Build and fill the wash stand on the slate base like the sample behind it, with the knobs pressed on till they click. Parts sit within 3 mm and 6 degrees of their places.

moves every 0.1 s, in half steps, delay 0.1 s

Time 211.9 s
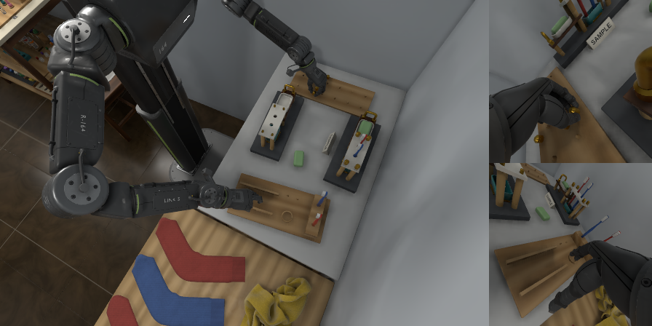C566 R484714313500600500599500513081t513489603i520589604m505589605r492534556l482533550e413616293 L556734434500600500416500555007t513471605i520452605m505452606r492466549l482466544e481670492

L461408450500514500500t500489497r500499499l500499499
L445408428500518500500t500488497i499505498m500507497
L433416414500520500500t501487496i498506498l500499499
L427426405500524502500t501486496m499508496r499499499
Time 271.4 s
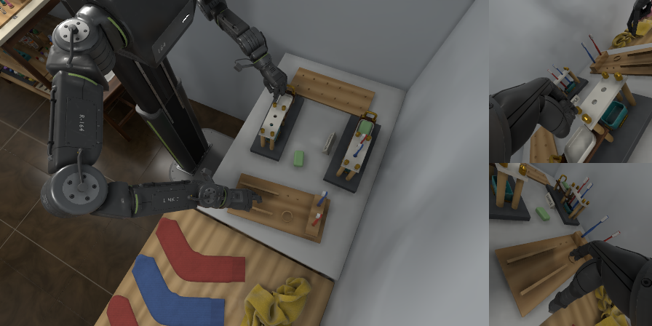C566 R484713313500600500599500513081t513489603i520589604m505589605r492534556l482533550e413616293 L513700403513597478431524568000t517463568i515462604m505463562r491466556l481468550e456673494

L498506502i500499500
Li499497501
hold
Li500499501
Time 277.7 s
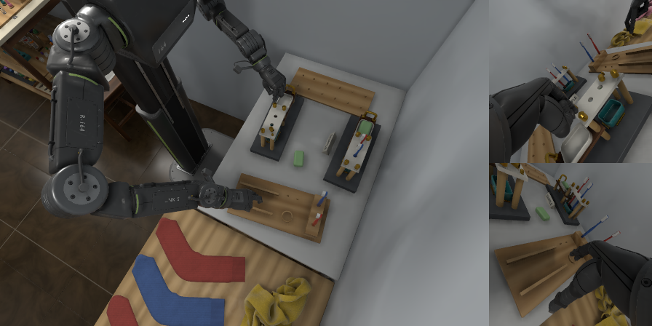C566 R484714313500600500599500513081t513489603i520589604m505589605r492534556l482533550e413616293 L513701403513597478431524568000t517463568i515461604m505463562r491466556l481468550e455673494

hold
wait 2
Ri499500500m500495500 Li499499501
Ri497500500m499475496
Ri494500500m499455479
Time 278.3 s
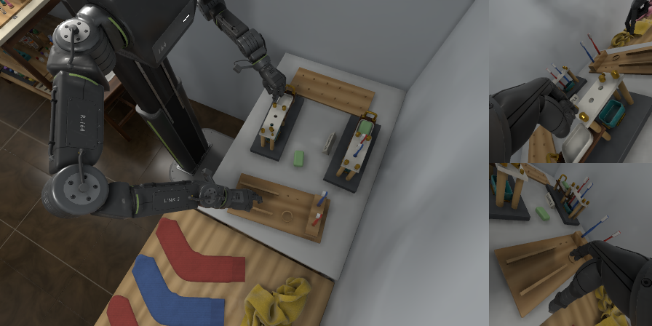C566 R484714313500600500599500513081t513489603i520589604m505588605r492534556l482533550e413616293 L513701403513597478431524568000t517463568i515461604m505463562r491466556l481468550e455673494

Ri494500499m500457465
Rm501476464
Rm501492478
hold
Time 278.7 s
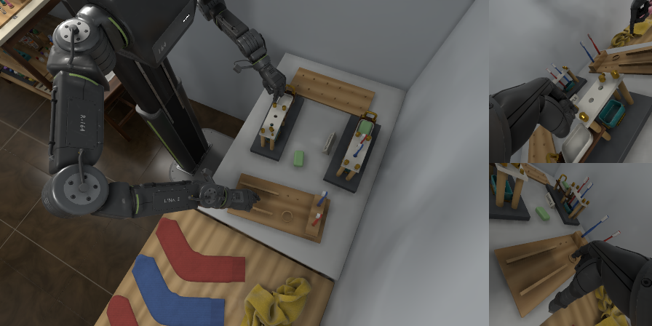C566 R484714313500600500599500513061t513489603i513588604m505538572r492534556l482533550e413616293 L513701403512597478431524568000t517463568i515460604m505463562r491466556l481468550e455673494

Rm500499497
Rm500500499
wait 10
R502494510498498500500 L500490502
R506488523498494498500 L506482501502502500500
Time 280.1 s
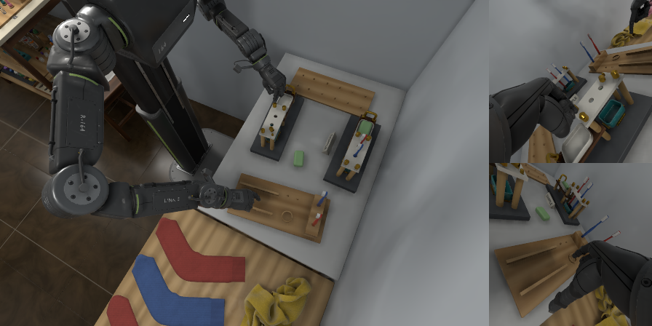C566 R484714313500600500599500513061t513489603i513589603m505537563r492534556l482533550e413616293 L513701403512597478431524568000t517463568i515460604m505463562r491466556l481468550e455673494

R514482548496490499500 L524480498504504501500
R524476573493484497500t500503501i500492502 L546486494507508503500
R535470602491480497500t500508501i500485502 L575500490511514504500
R542466621491476495500t500511501i500483501 L601512483513518506500
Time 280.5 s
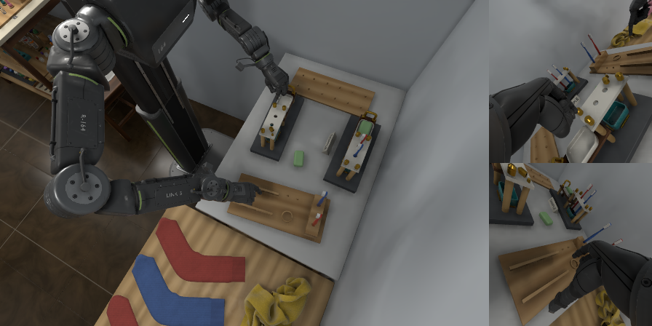C566 R486711319501600498598500517059t513490603i513587604m505537563r492534556l482533550e415616293 L516698402511597480432522570000t517463568i515460604m505463562r491466556l481468550e460673493

R544464633489472496500t500512500i500487500e578506515 L618522480517522507500
R545464634489470496500t499511500i499488500e591502521 L626528479517524507500
R543464635489468494500t499512500i499488500e600502530 L626534479519524507500
R543466637489468494500t500512500i500490500e606500537 L622540480517524507500
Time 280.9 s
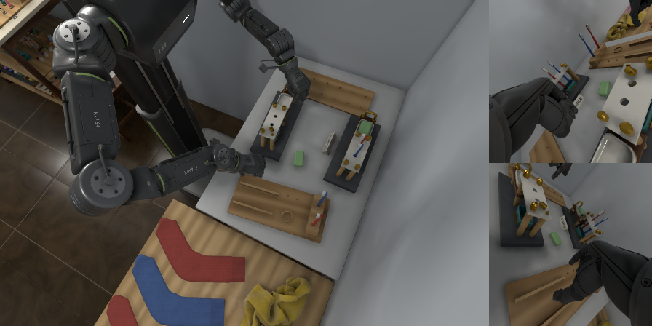C566 R494706340504600492595499532035t513504604i513567605m505537563r492534556l482533550e427617295 L534702399506599488440513579000t517463568i515460604m505463562r491466556l481468550e481671488

R543466637489470494500t500510500i500495500 L607542482515520506500
R543468635489470496500t500509500i500497500 L589542485511516504500
R539472623491474495500t500501499i500495499m500500499 L559536490509512503500
R534478610491478497500t500505499i501491498m500500498r500500498l500500499e591496560 L534528494
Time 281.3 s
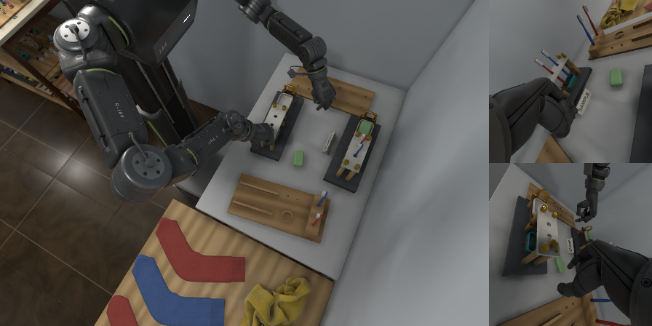C566 R502700362509599487587499549018t512517605i513559605m505536563r492534556l482533550e445617302 L553709396500600497450503587000t517463568i515460604m505463562r491466556l481468550e498666478

R526488583493484497500t500503500i500501500m500501500r500499500l500500501e569498551 L514516498
R517496554495488497500t500503500i500499500m500500501l500500501e549496538
R509504527498492498500t500500501i499504501r500500501e524502520
R504508510t500502500i500499500 L496500499
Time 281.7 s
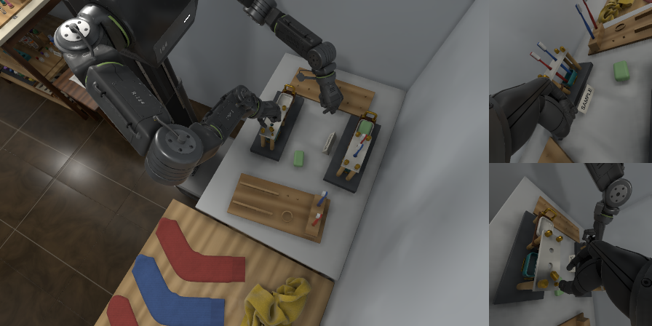C566 R508698378512598483581500558013t513521604i513555605m505537562r492533555l482533550e458617311 L558713395500600499453500588000t517463568i515460604m505463562r491466556l481468550e501665474

Rt500501500i500502500
R498504498
hold
hold
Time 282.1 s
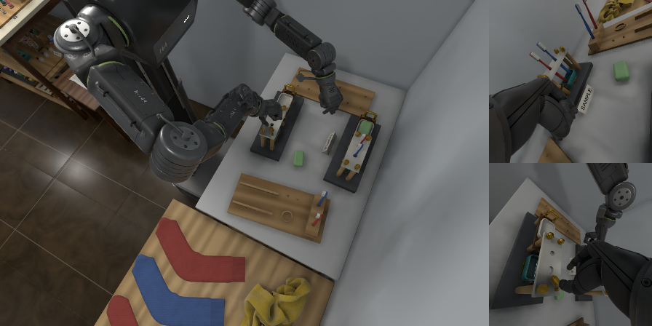C566 R509699379512598483580500560012t513522604i513556605m505536562r492534556l482533550e459617312 L558713395500600499453500588000t517463568i515460604m505463562r491466556l481468550e501665474

Rt500499500
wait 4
R496498499 L498498498
hold
hold
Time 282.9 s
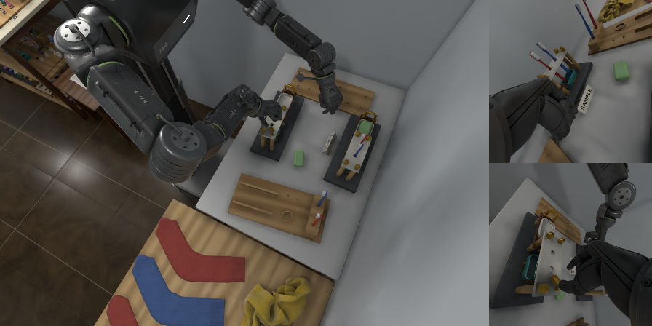C566 R508699379512598483580500560013t513521604i513557605m505536562r492534556l482533551e459618312 L558713395500600499453500588000t517463568i515460604m505463562r491466556l481468550e501665474

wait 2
R498502500
R498506500
R498512498
R500514498
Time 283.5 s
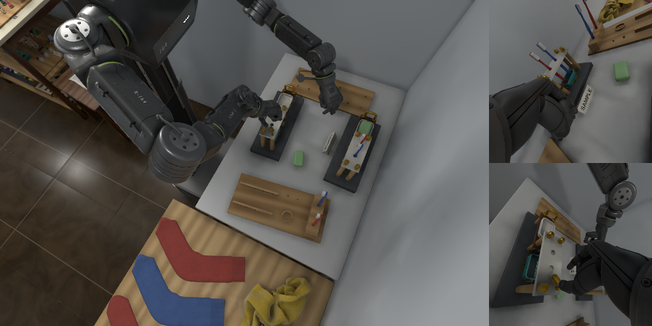C566 R508699378512598483580500560013t513521604i513557605m505536562r492534556l482533551e458618312 L558713395500600499453500588000t517463568i515460604m505463562r491466556l481468550e501665474

R500514498
R500512498
R500512498
R500514498
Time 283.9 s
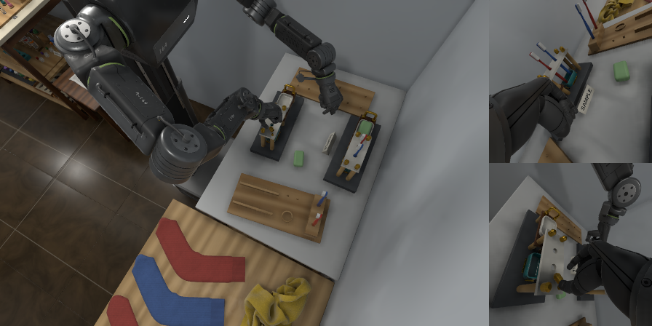C566 R509702378512598483580500560013t513521604i513557605m505536562r492534556l482533551e458620312 L558713395500600499453500588000t517463568i515460604m505463562r491466556l481468550e501665474

R500514498
R500514498500500498500
R500512498
R500512498
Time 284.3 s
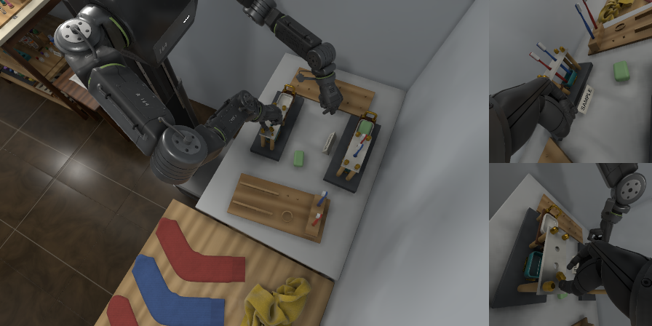C566 R509704378512598483580500560013t513521604i513557605m505536562r492534556l482533551e458621313 L558713395500600499453500588000t517463568i515460604m505463562r491466556l481468550e501665474

R498510498
R498510498
R500508498
R500506498
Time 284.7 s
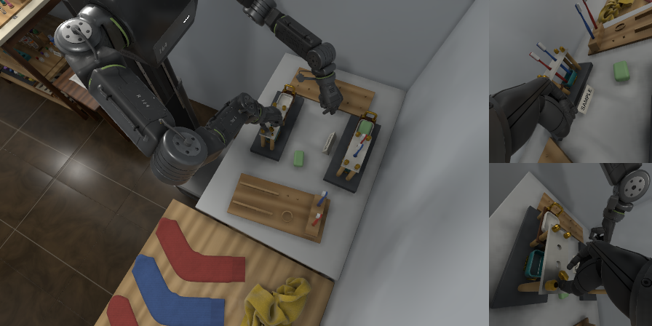C566 R509706377513598483580500560013t513521604i513557605m505536562r492534556l482533551e457623313 L558713395500600499453500588000t517463568i515460604m505463562r491466556l481468550e501665474

R500506500
R498504500
R498504500
R498504498
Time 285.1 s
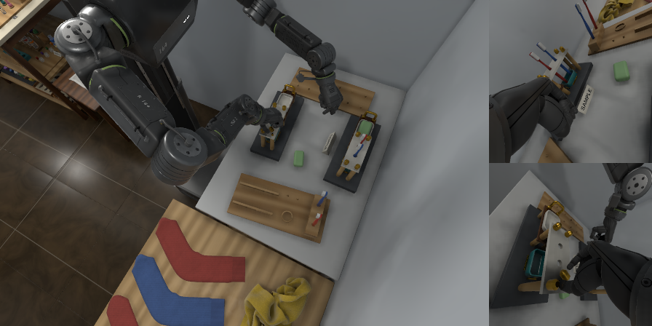C566 R509708377513598483580500560013t513521604i513557605m505536562r492534556l482533551e457624313 L558713395500600499453500588000t517463568i515460604m505463562r491466556l481468550e501665474

hold
R498502498
R498502500
hold
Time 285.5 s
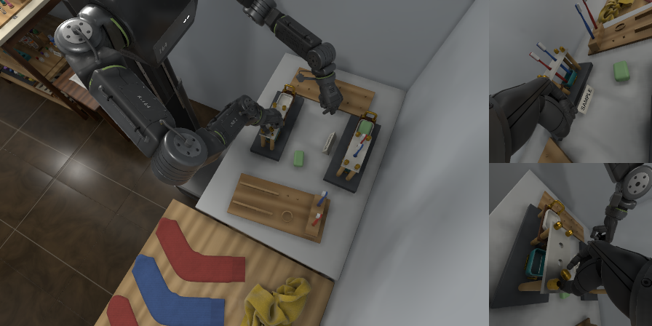C566 R509708377513598483580500560013t512521604i513557605m505536562r492534556l482533551e457624313 L558713395500600499453500588000t517463568i515460604m505463562r491466556l481468550e501665474

R498498500
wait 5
Ri500501500
Rt500505500i500497500
R498500500
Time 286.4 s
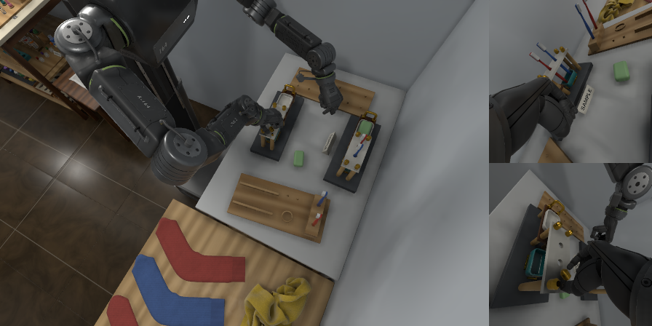C566 R509708377513598483580500560013t513521604i513557605m505536562r492534556l482533551e457624313 L558713395500600499453500588000t517463568i515460604m505463562r491466556l481468550e501665474

hold
Rt500504500i500497500
Rt500504500i500497500
Rt500504500i500497500
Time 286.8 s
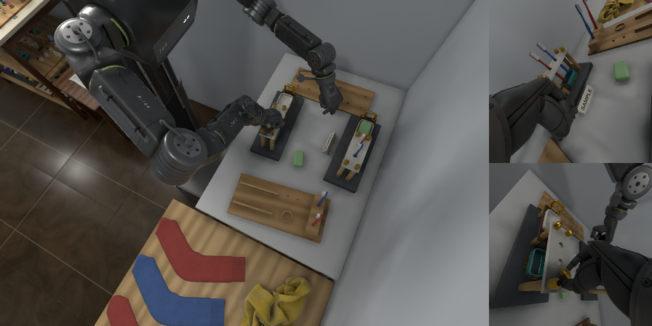C566 R509708377513598483580500560007t512526604i513554605m505536562r492534556l482533551e457624313 L558713395500600499453500588000t517463568i515460604m505463562r491466556l481468550e501665474

Rt500504500i500496500
Rt501502500i500499500
Rt501506498i501495498m500500499r500500499l500500499
Rt501508497i501493497m500500497r500500497l501500498
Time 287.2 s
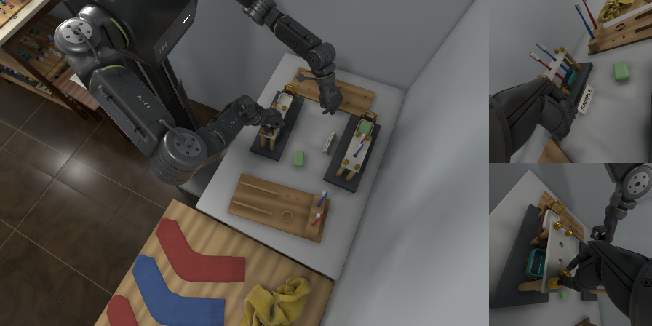C566 R509708377513598483580500560004t512528605i513552605m505536562r492534556l482533550e457624313 L558713395500600499453500588000t517463568i515460604m505463562r491466556l481468550e501665474

hold
Rt501509497i501493498m500500497r500500497l501500498
Rm500500497l500500498
Rt501508498r500500498l500500498
